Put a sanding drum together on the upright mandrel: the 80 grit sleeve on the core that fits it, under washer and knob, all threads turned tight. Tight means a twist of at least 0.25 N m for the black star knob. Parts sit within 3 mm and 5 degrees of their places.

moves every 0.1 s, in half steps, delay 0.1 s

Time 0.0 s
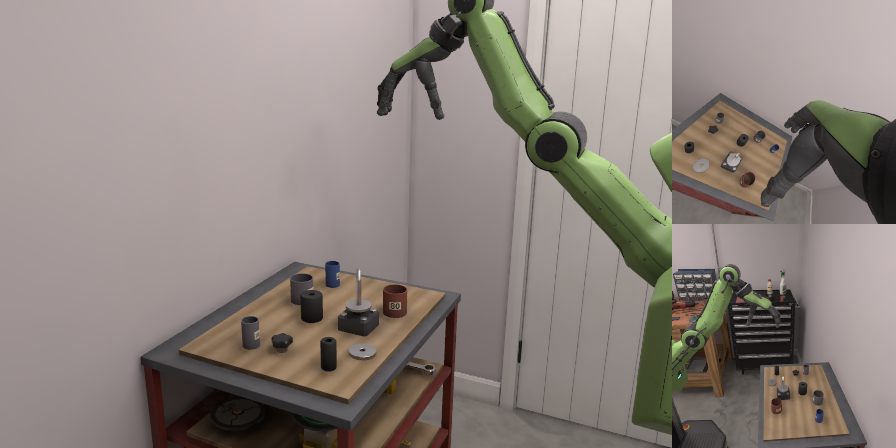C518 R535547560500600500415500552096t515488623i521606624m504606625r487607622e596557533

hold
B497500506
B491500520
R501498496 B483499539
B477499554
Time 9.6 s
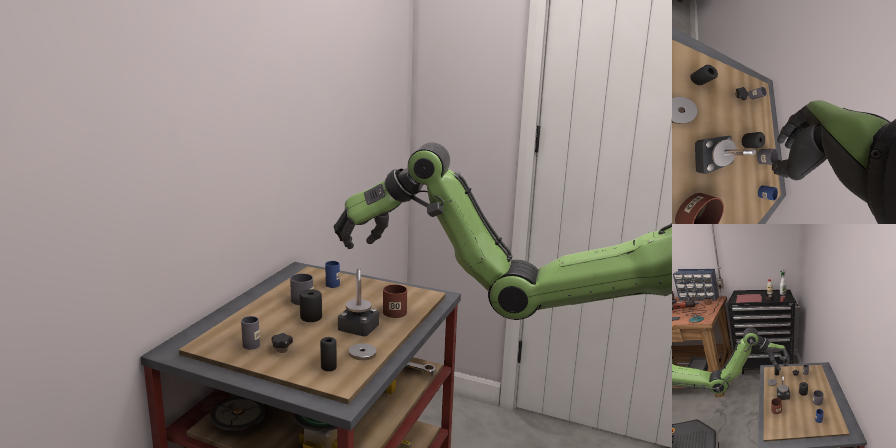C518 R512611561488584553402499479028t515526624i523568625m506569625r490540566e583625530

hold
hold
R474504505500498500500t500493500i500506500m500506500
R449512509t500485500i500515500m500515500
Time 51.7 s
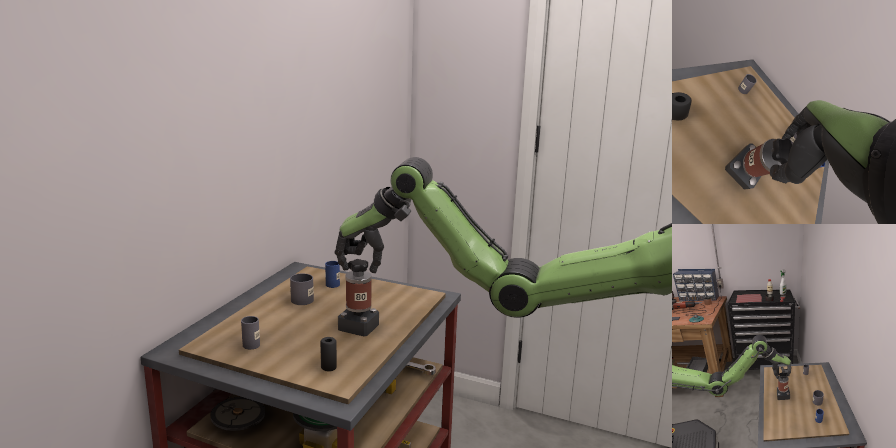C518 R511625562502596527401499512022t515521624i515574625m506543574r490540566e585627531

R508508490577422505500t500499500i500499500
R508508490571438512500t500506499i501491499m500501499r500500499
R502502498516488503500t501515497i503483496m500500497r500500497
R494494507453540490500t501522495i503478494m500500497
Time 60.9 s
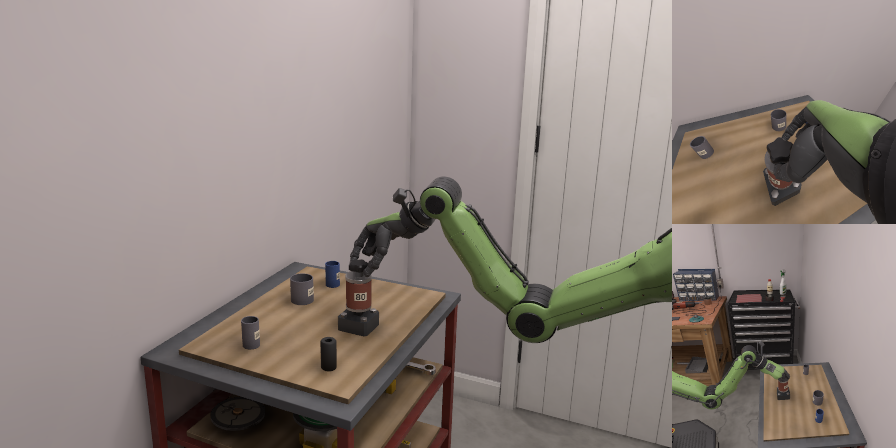C518 R512625562450584479462500592027t511520624i516579626m506545564r490543557e594640535

R502496498t503494500i499502499m500500506r500499505
R513474495500502502500t502488500i499509500m500500506r500499505
R532452487499504506500t502486500i500512500m500499505r500499504
R557448476494512517500m500499504r500499504
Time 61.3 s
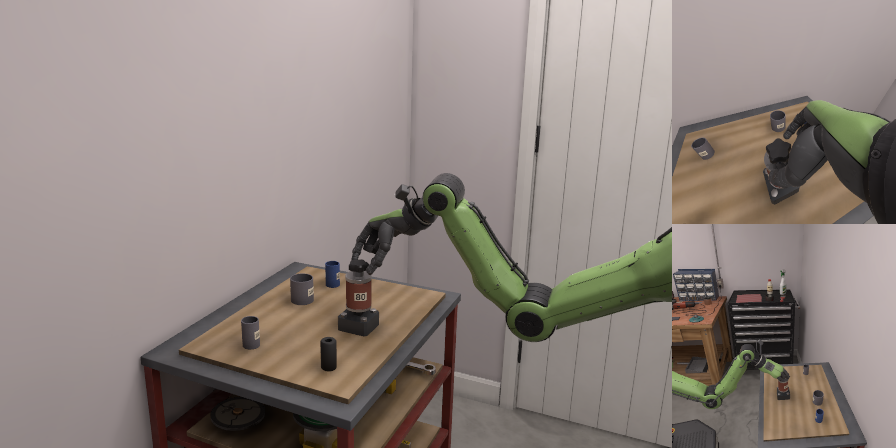C518 R517619561446582480464500593047t515505624i515590625m506544573r490541564e594639536

R575458468489522530500t501495500
R584472465487524538500
R584482465489520539500
R568488470491514531500
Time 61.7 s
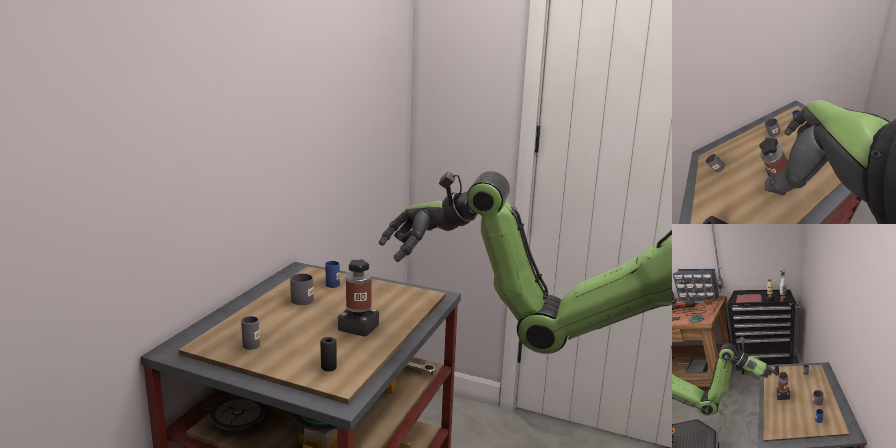C518 R534612554424563484479499598051t515502624i515592625m506544574r490540566e603650536

R548490476493508521500
R525496487
R507500495
R500500498500500500500
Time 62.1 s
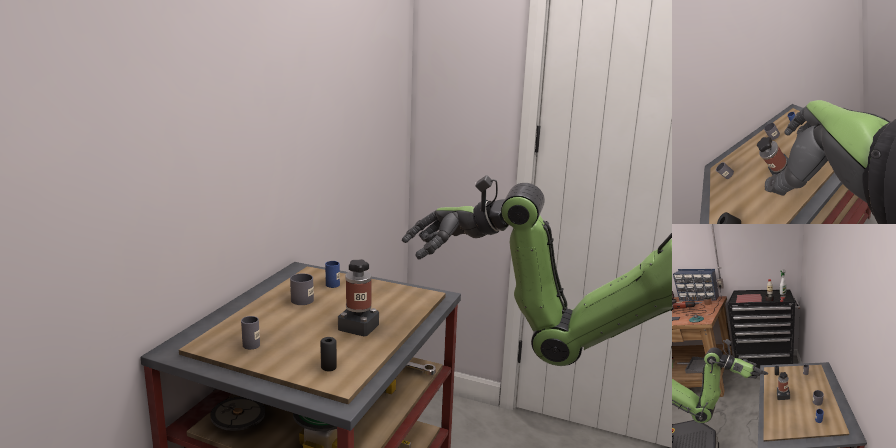C518 R538611552420557485482500598051t515502624i515592625m506544574r490540566e607653536

hold
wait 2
R498500500
hold
hold
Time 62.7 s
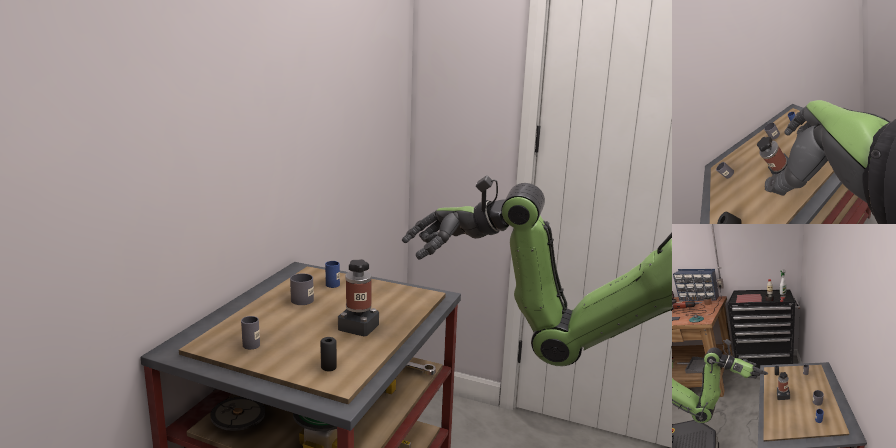C518 R538611551419557485482500598051t515502624i515592625m506544574r490540566e607653536

hold
hold
hold
hold
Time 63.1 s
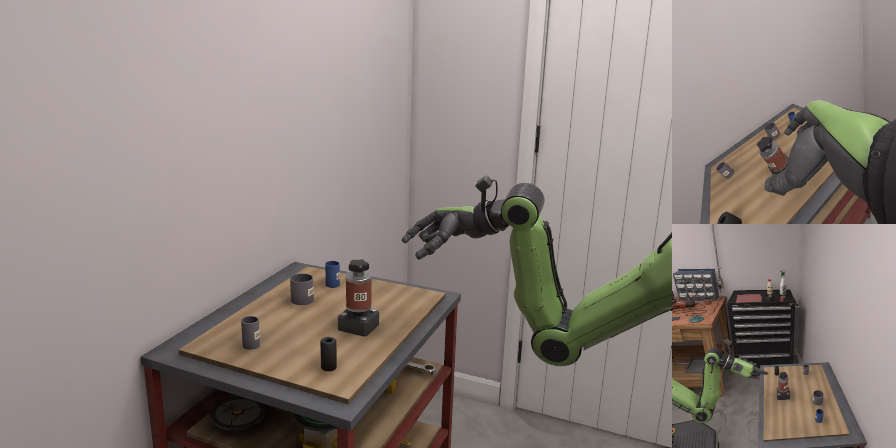C518 R538611551419557485482500598051t515502624i515592625m506544574r490540566e607653536

hold
hold
hold
hold
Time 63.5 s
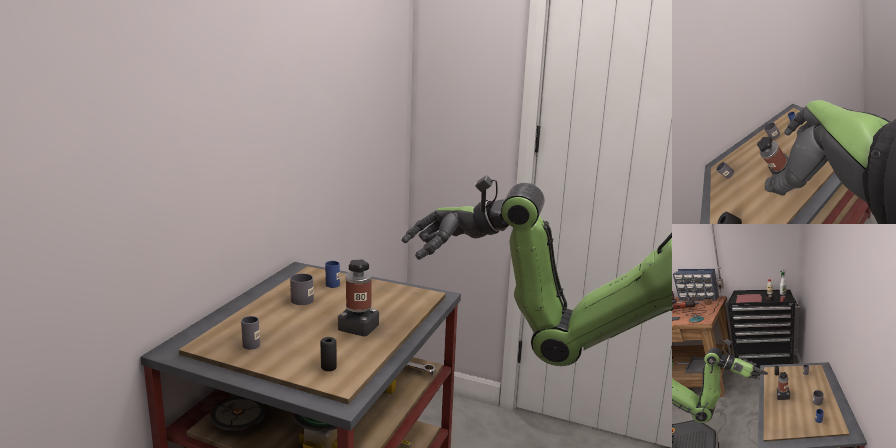C518 R538611551419557485482500598051t515502624i515592625m506544574r490540566e607653536

done
